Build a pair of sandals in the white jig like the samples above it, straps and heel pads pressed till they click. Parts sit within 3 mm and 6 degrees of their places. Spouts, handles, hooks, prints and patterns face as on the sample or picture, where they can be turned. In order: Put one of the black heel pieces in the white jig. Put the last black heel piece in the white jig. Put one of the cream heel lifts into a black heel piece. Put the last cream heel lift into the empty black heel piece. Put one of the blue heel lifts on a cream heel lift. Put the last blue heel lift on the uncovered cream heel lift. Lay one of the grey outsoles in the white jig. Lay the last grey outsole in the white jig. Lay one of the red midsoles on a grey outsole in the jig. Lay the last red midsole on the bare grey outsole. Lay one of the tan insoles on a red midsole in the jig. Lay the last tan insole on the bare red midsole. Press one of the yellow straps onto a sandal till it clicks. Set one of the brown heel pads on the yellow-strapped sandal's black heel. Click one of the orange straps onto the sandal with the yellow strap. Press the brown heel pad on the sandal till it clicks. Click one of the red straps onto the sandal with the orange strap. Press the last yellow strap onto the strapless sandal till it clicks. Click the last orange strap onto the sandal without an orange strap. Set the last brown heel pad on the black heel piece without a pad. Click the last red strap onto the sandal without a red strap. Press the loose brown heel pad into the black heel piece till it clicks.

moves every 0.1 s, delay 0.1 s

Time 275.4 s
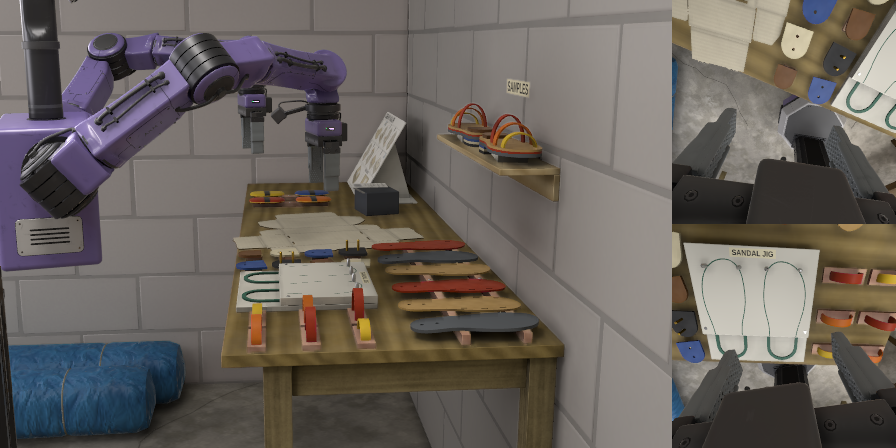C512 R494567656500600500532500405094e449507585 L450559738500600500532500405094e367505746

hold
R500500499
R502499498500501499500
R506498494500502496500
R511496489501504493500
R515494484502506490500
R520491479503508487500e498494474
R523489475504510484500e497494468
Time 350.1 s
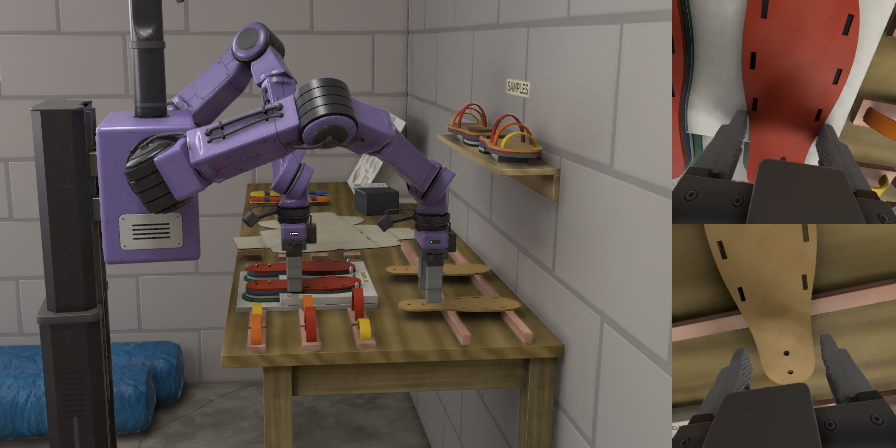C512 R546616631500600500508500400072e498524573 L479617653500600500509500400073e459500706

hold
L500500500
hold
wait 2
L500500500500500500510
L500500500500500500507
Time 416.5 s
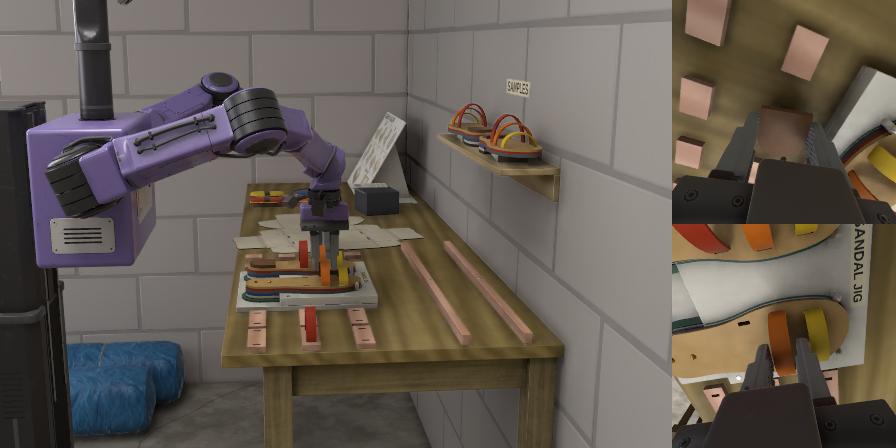C512 R495609655500600500600500510024e469527580 L494620717500600500527500404050e429527754

R500485498e499496496 L500498500
R500481494 L500489500
R498481486500500500506 L500475499
R497487469 L498457495500501500500e488484502
R495493453 L494444488500502500500e486479500
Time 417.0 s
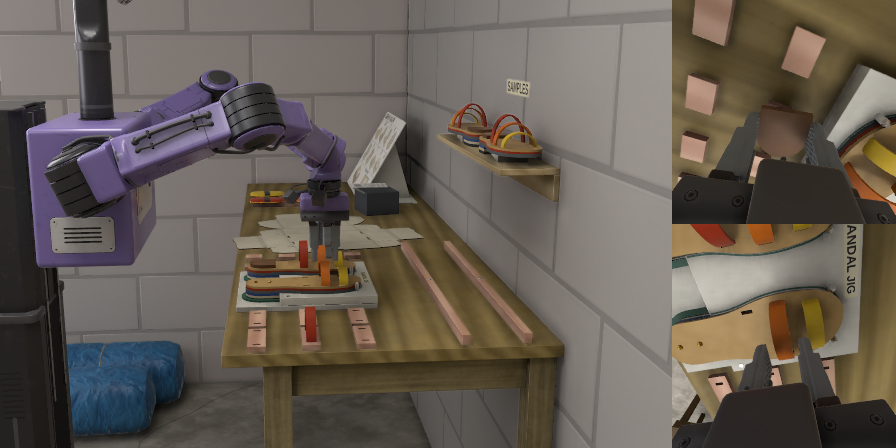C512 R495603653500600500600500510030e468525577 L494616717500600500527500404050e428526754

R494500440 L487448472500503500500e489477496
R493503435 L479460455500504500500e496477490
R493506433 L473477441500505501500e505478483
R492506433 L469489434500505501500e511479478
R492507433 L467496431500506501500e516481473
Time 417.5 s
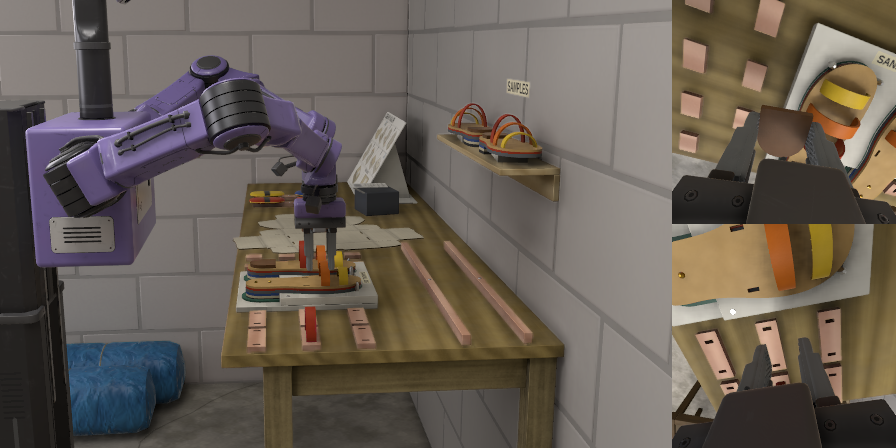C512 R493603630500600500600499510030e465522558 L488599703500600500522500403050e425518752

R492507433 L466499430500506500500e518481469
R492507433 L466500429500505500500e520482465
R493508434 L466500429499505500500e521483461
R494509445 L467501429499505500500e522484457
R495511458 L467504430499505500500e522487453
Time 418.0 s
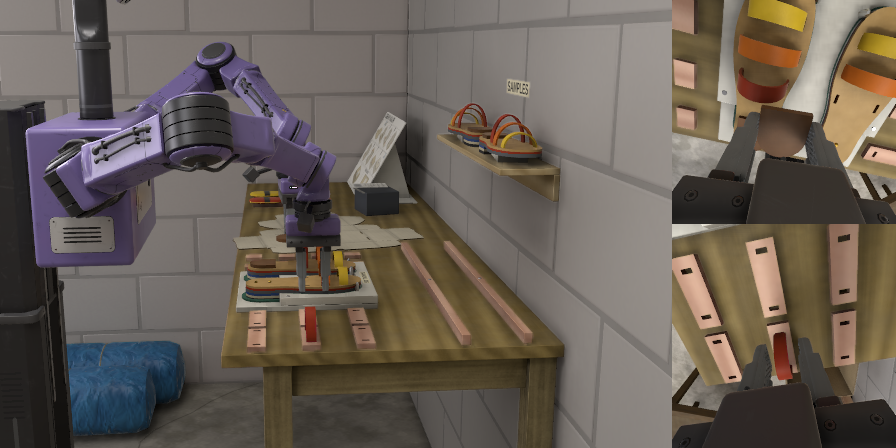C512 R491606604500600501600500510030e455526535 L476599675500600501515501401050e432510740

R497509475 L470517437499505500500e525494452
R499506487 L475531447499504501500e527503453
L483539464499503501500e525510463
L491540480e520514475
L496529492e513512487
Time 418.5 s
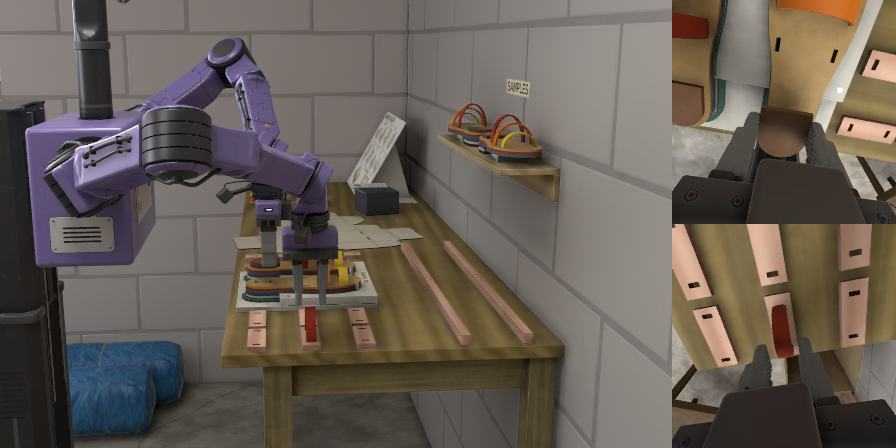C512 R490608596500600500600500510030e449529527 L466607654500600501510501400050e442508722

R500500501500501500500
hold
hold
hold
hold
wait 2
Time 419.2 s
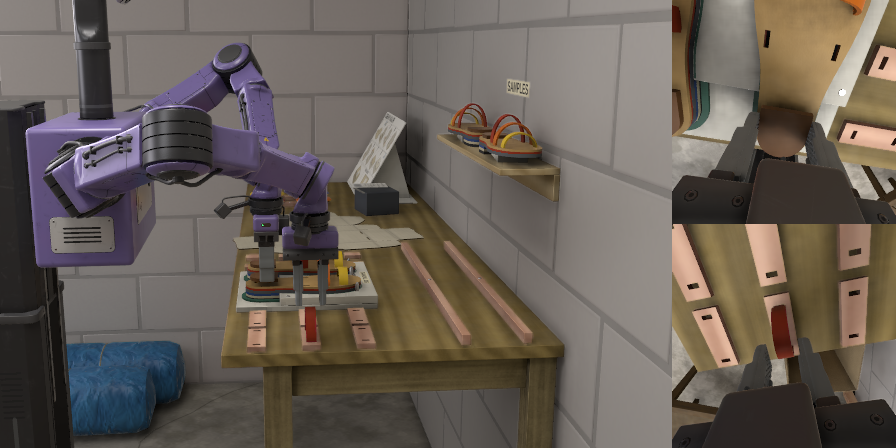C512 R490608596500600500600500509030e449529527 L466613653500600500509500400050e445511719

L499499499
L498499499
hold
L498499500
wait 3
R499507500 L500502500
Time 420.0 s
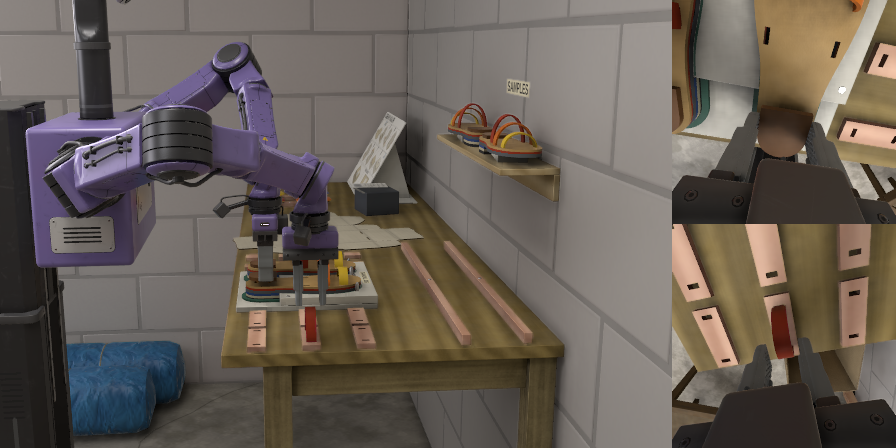C512 R490608596500600500600500509030e449529527 L465613652500600500510500400050e445510719

R499513499 L499505500
R499516500 L499507500
R500514500 L499506500
R500509500 L500504500
R500505500 L500502500
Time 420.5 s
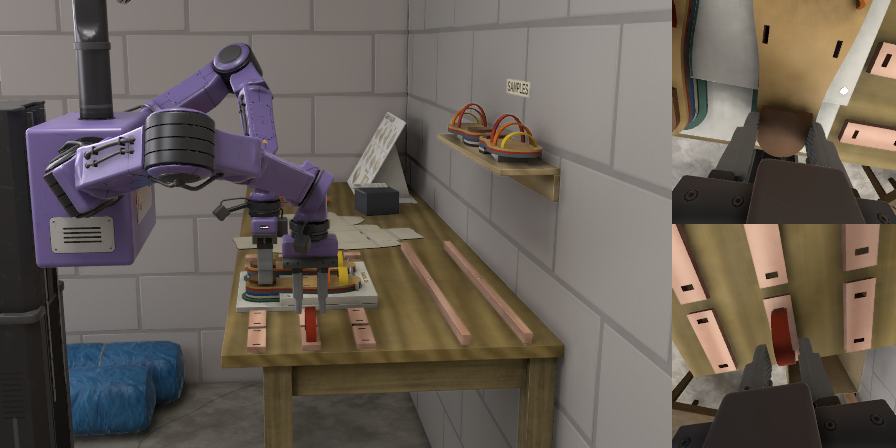C512 R490612596500600500600500509030e450530527 L465614652500600500510500400050e445511718

hold
hold
hold
R500500500500500500470 L500501500500500499510
L500501500500500499507
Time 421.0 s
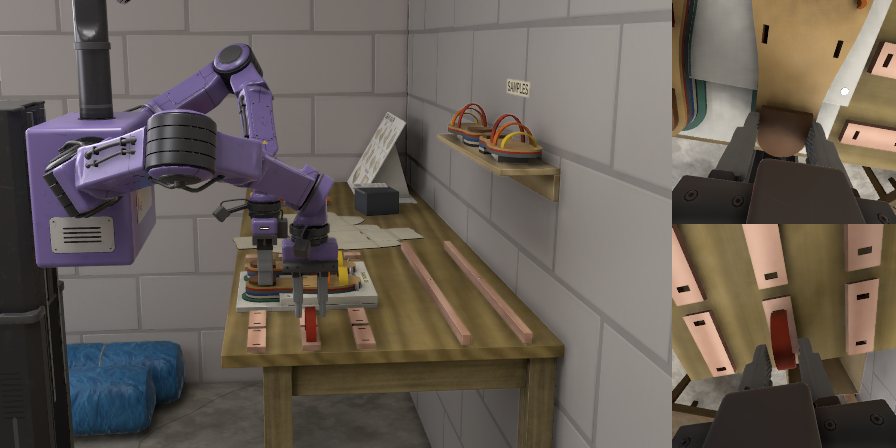C512 R490614596500600500600500509030e450531527 L465614652499600500509500400050e446511718

hold
hold
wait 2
R500494500 L497494500
R500489500 L494489500
R500488500 L494488500
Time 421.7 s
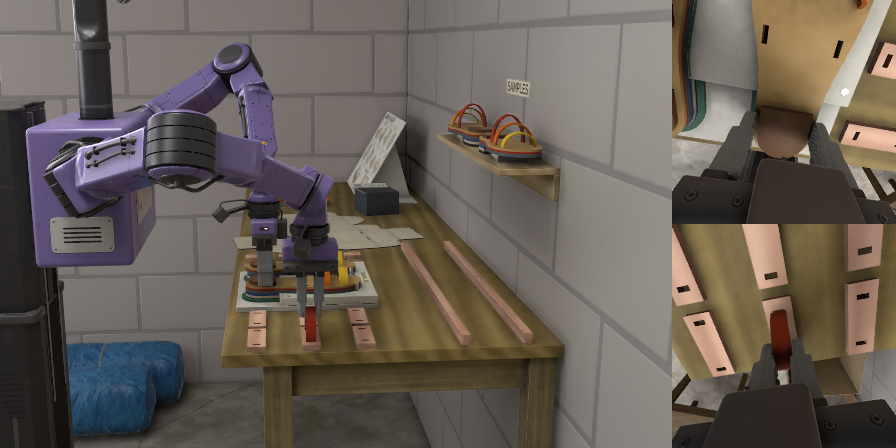C512 R490614596500600500600500509017e450531527 L465615652500600500509500400057e445511718

hold
hold
R500499500
L500499499
L500499500500500500466
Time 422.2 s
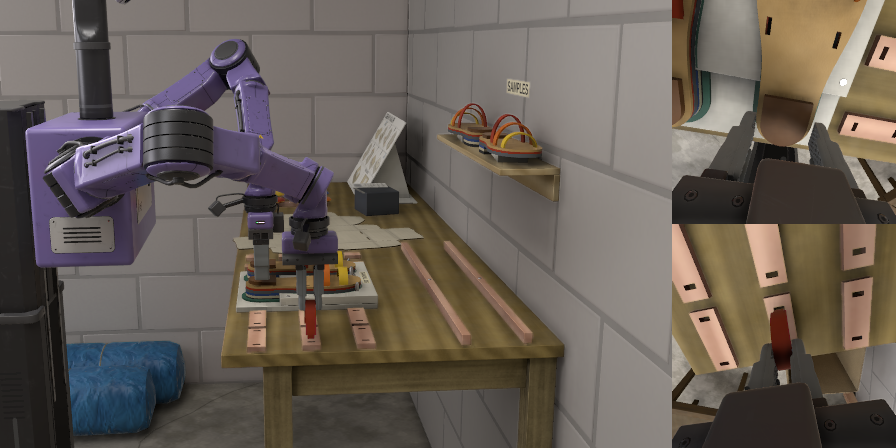C512 R490611596500600500600500509017e449530527 L463612652500600500510500400057e444509718

hold
L500500500
hold
L500503500
L500508500
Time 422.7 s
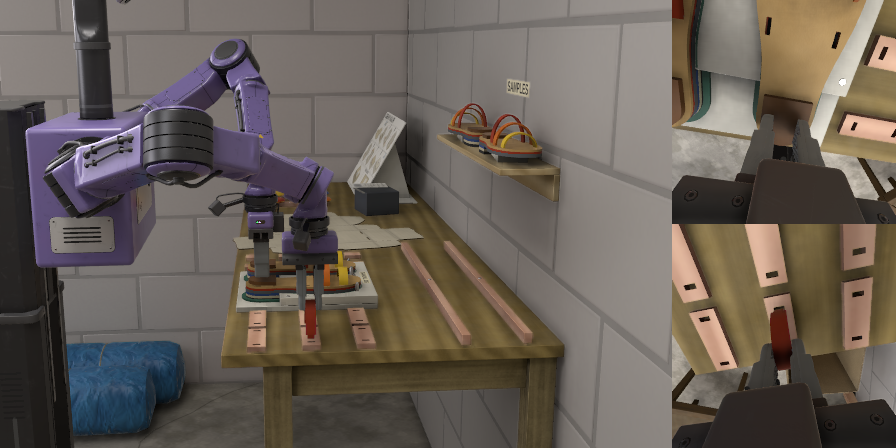C512 R490611596500600500600500509017e449530527 L463611652500600500510500400023e444508718

L500514500e507509498
L500520500
L500519500
L500518500
hold
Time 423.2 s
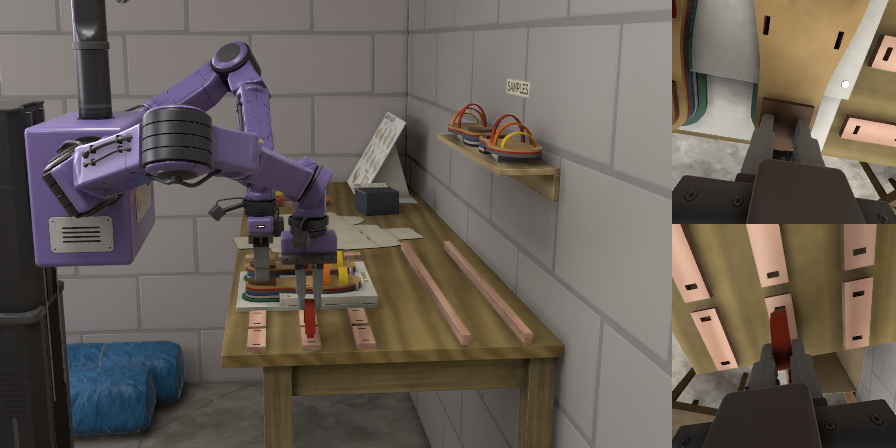C512 R490610596500600500600500509017e449529527 L463614652501600500509500400023e445510718

hold
hold
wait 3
R503501500
R505501500
hold
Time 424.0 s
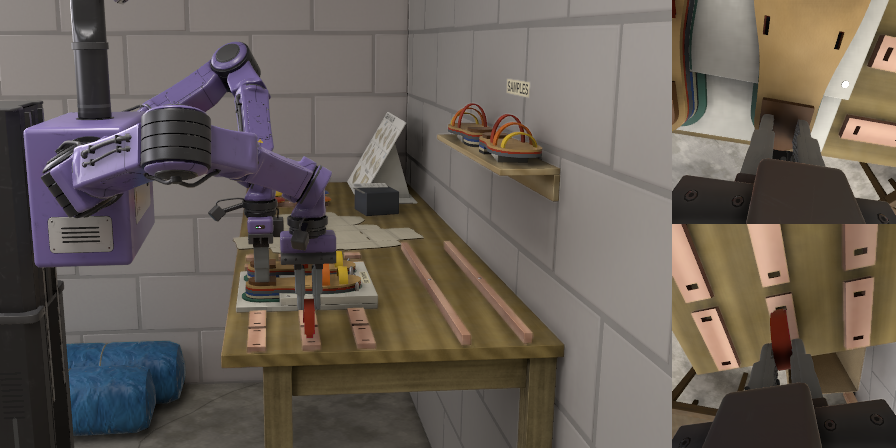C512 R490610596500600500600500509017e450530527 L463614652501600500509500400023e445510718

hold
hold
R503502499
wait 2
L500506500
R502499500 L500495501
R502490502e499499500 L500486505
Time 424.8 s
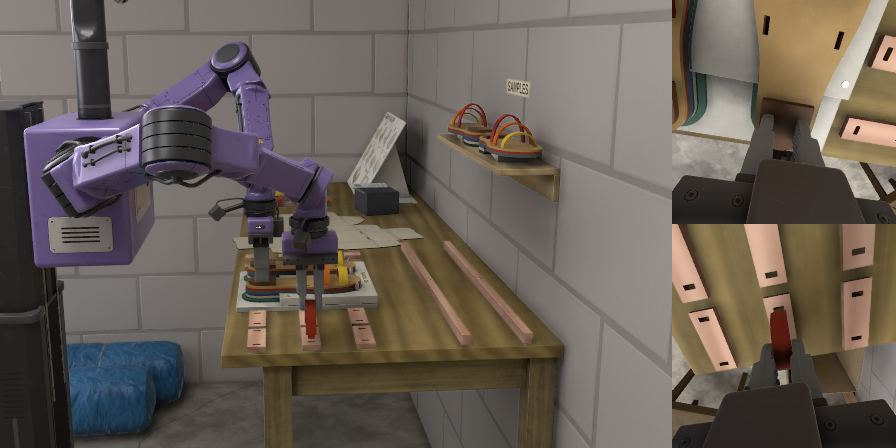C512 R490611596500600500600500509017e450530527 L463614652501600500509500400023e445510718

R500480507 L501477513500500500540
R498476523 L501471529500500500540e479491535
R496478542 L501471545500500500540e472494548
R496485558 L502474557500500500540e465498558
R497491566 L503476564500500500540e460502560
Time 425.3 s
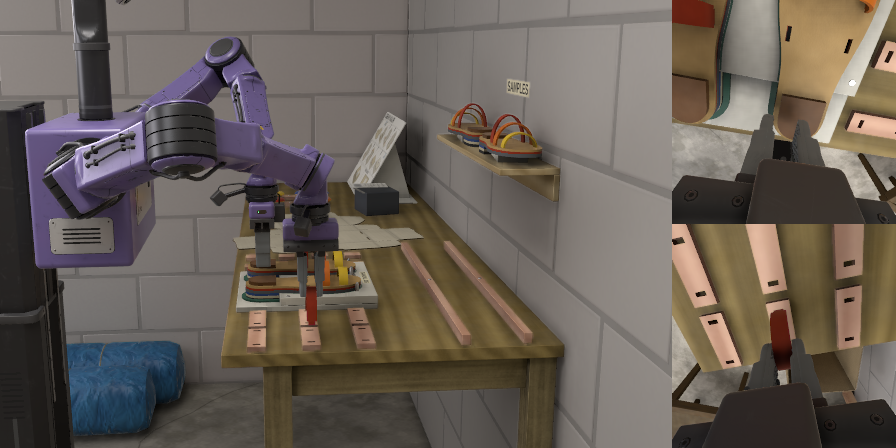C512 R490605601500600500600500509017e451527530 L464606659500600500510500400034e439507726

R496495569 L503477566500500500531e455506559
R495496569 L502477566e452511556
R494496569 L502477566e450516552
R495497569500499500500 L502477566e449520547
R495497570 L502478567501500501500e450524542
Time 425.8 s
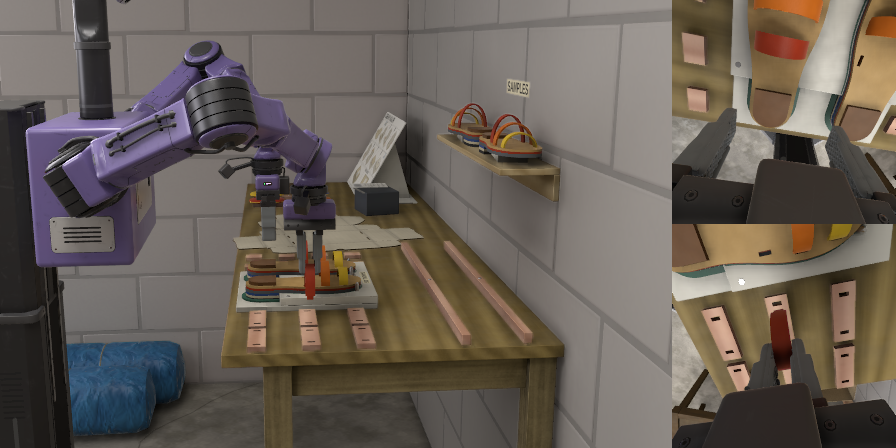C512 R488602626500600499600500509017e462521551 L465597684501600499510499400094e421510749

R495499568 L502479565e453528537
R495502558501500500500 L501485555
R497505544 L501492542
R498506526 L501498526
R500504512
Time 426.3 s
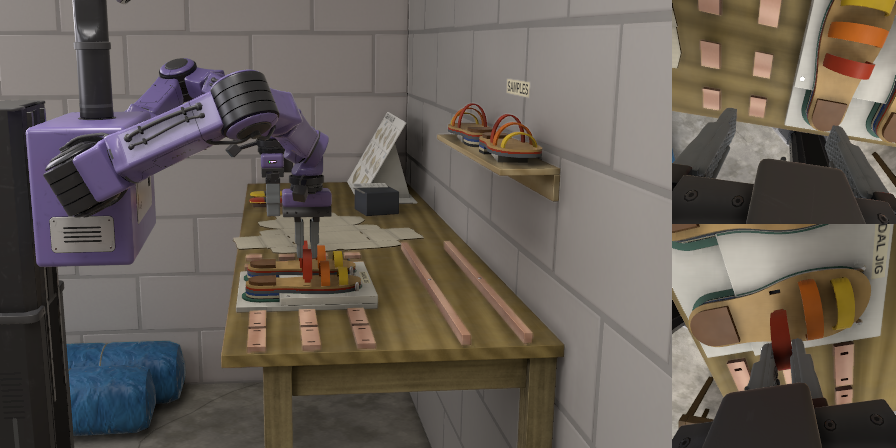C512 R486601651500600499600500510017e466520574 L465589707500600499510499400094e404520763

hold
hold
hold
hold
hold
R499500500 L500500500
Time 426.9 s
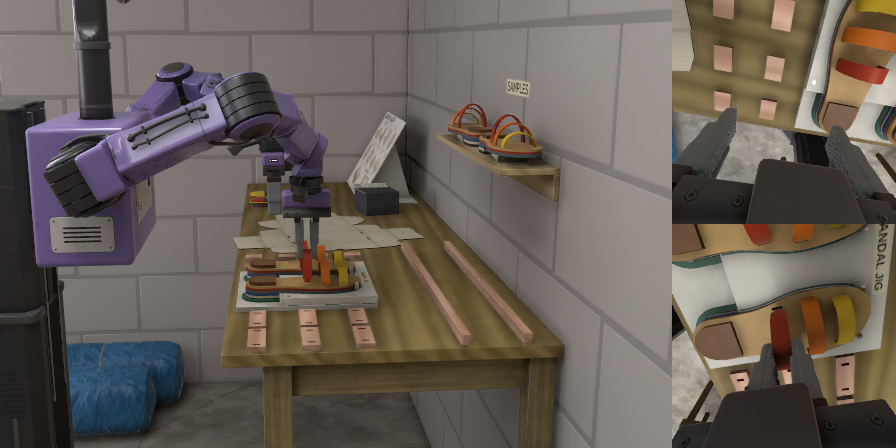C512 R486602654500600500600500510017e467521577 L465589710500600500510500400094e402521764

R498500500
hold
hold
hold
R500502500
R500505500
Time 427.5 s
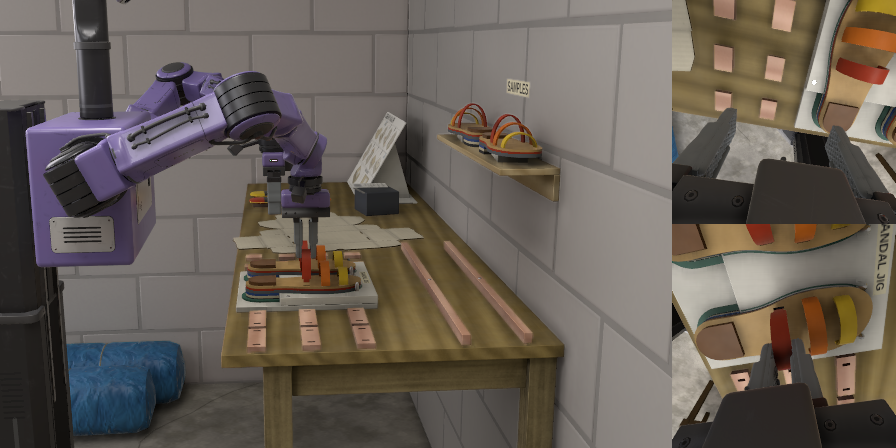C512 R485602654500600500600500510017e467521577 L465589710500600500510500400094e402521764

R500508500
R500509500e503507500
R500509500
R500508500
R500513500
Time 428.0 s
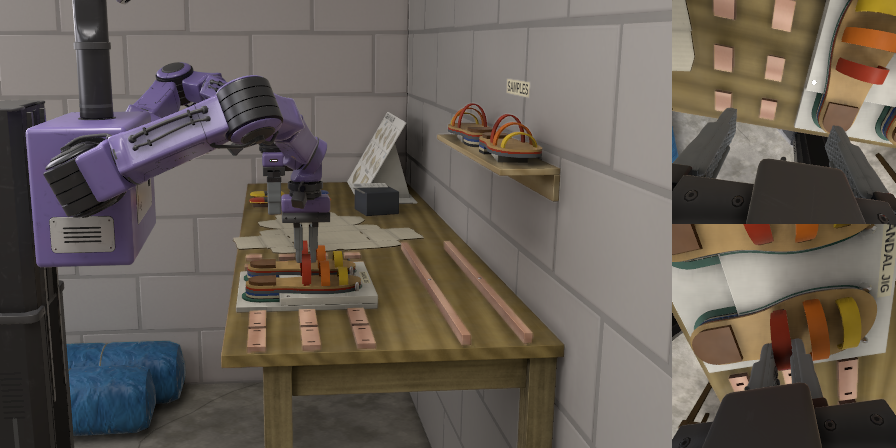C512 R485605654500600500600500510017e467522577 L465590710500600500510500400094e402522764

R499517500
R499518500
R500518500
hold
hold
hold
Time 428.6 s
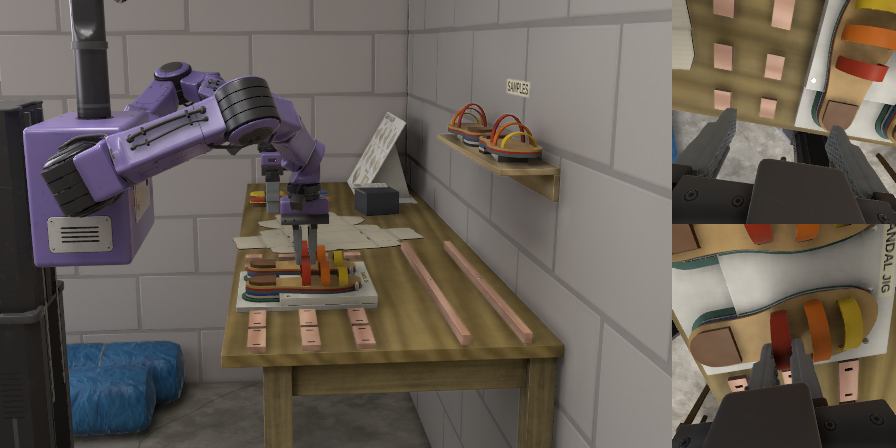C512 R485606654501600500600499510017e468523577 L464589710500600500510500400094e402521764

R500510500
R500503500
R500501500
R500501500500500501510
R500500500500500501507
R500500500
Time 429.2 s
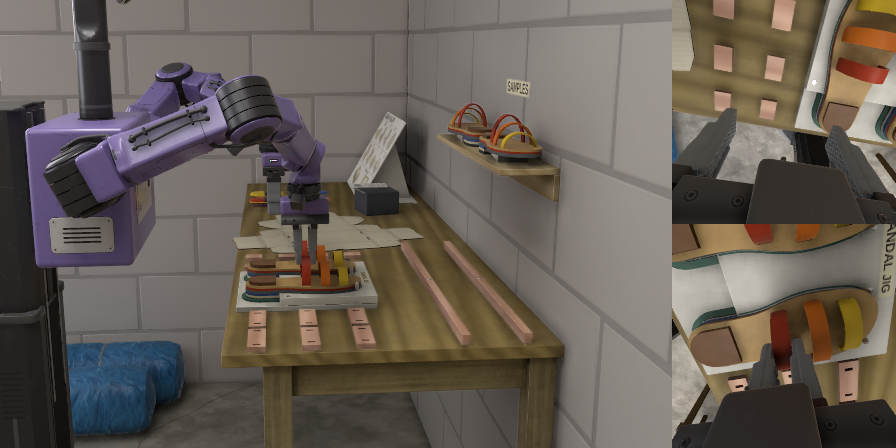C512 R485606654501600500600499510025e467522577 L465590710500600500510500400094e402522764

hold
R500498499
R500493500
R500486499e498496497
R499479496e497493493
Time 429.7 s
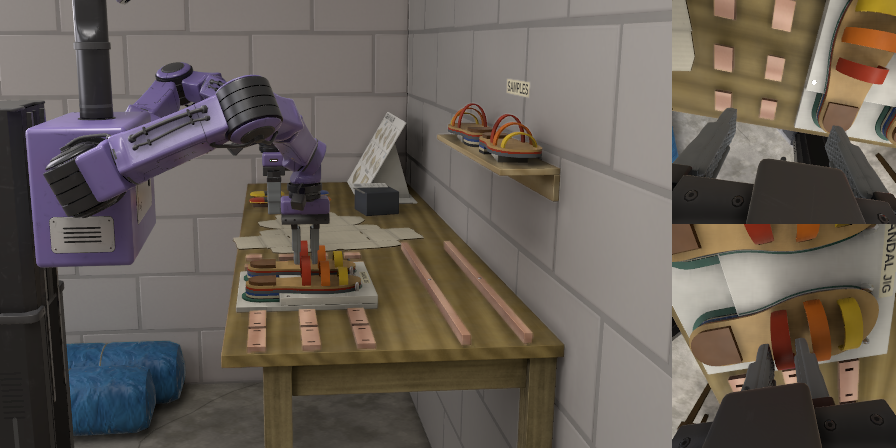C512 R485605654500600500600500510024e467522577 L465589710500600500510500400094e402522764

R497474489500500500540
R494471474500500500540
R491470459500500500540
R488470448499500500534e482483448
R487471444
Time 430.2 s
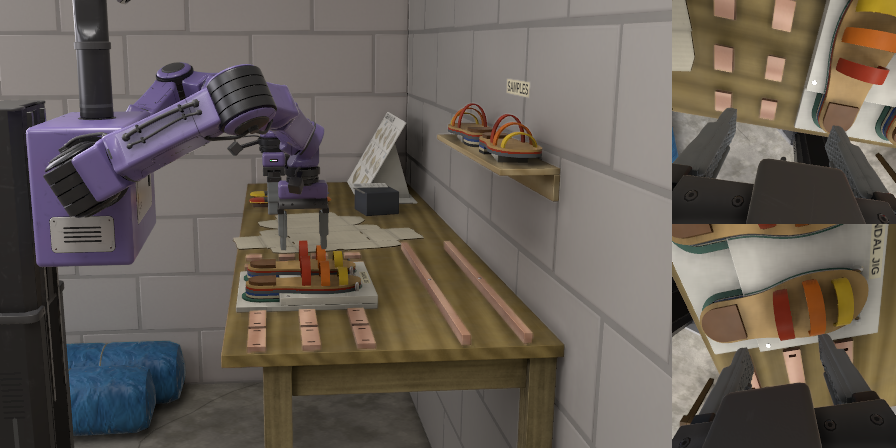C512 R484596648500600500600499510069e465517569 L465590710500600500510500400094e402521764

R488477450
R490485460
R493492474
hold
R499499495500500501500
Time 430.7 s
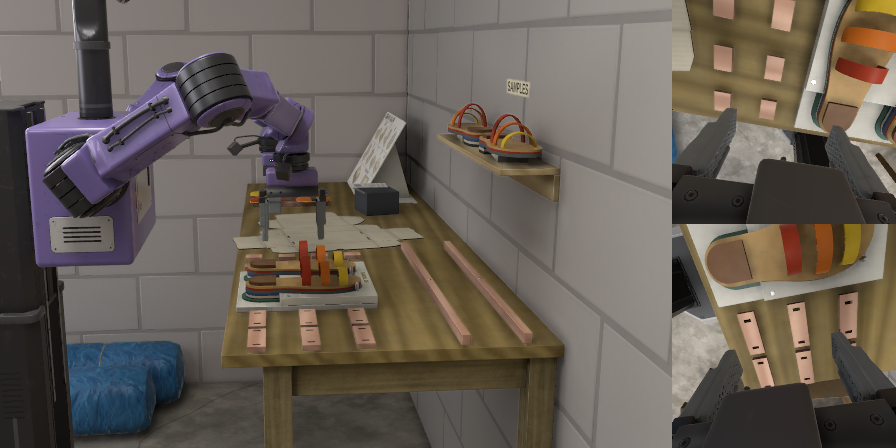C512 R480587630501600500600499510094e458513552 L465589710500600500510500400094e402521764

hold
R500500499
hold
hold
hold
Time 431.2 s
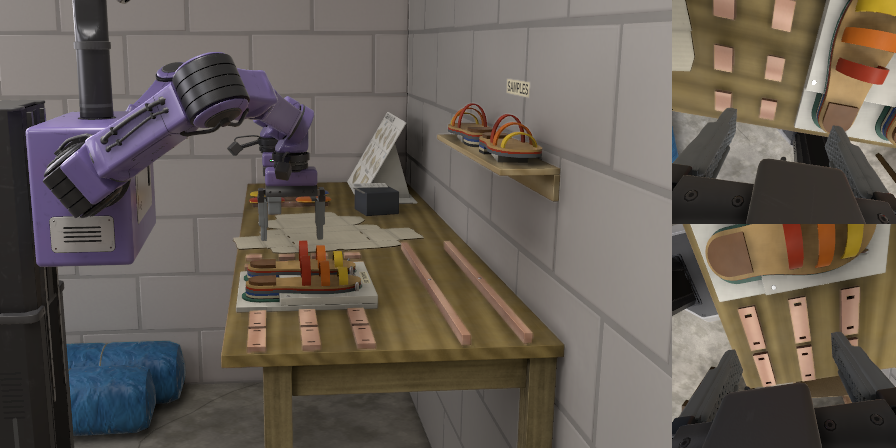C512 R480587629500600500600500510094e457513550 L465590710500600500510500400094e402521764

hold
hold
hold
hold
hold
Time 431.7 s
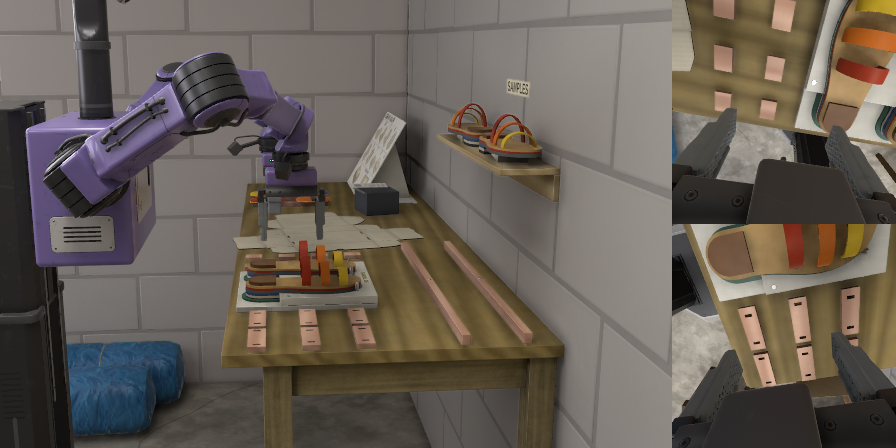C512 R480587629500600500600500510094e457513550 L465590710500600500510500400094e402521764

hold
hold
hold
hold
hold
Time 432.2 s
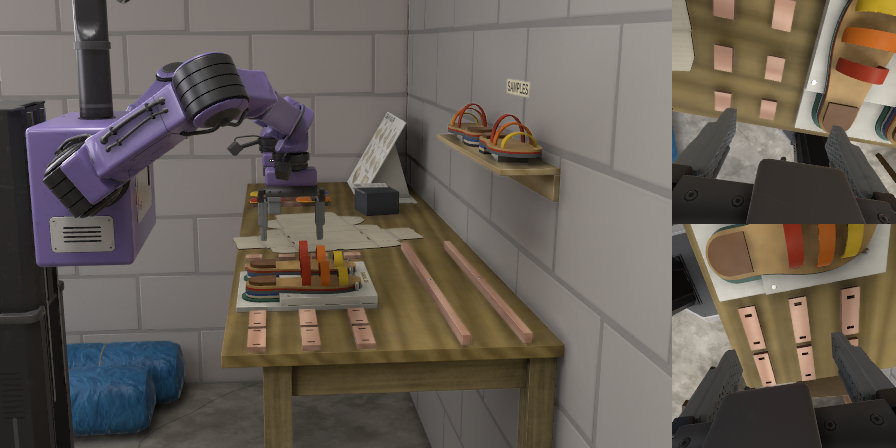C512 R480587629500600500600500510094e457513550 L465589710500600500510500400094e402521764

done
